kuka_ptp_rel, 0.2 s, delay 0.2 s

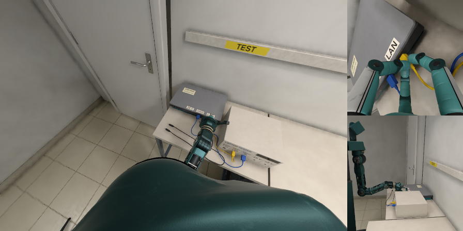R joints 51 -4 119 17 -30 165, 407 -348 850, 54 -49 -68, -50 46 -73, 4, tips 0 2 143, 13 7 153, -13 7 153. Torso joints 583. Base. Head -17 55. Camera 97 -20 1467, 55 -17 -82, -30 -96 0

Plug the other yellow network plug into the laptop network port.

PTP_REL {A1 -0.02, A2 0.04, A3 -0.07, A4 -0.04, A5 0.02, A6 0.02}
GRIP(0.2)
SET_thumb({thumb_x 0.0, thumb_y -1.9, thumb_z 0.9})
SET_index({index_x 3.2, index_y 1.1, index_z 2.2})
SET_middle({middle_x -3.1, middle_y 1.0, middle_z 2.1})
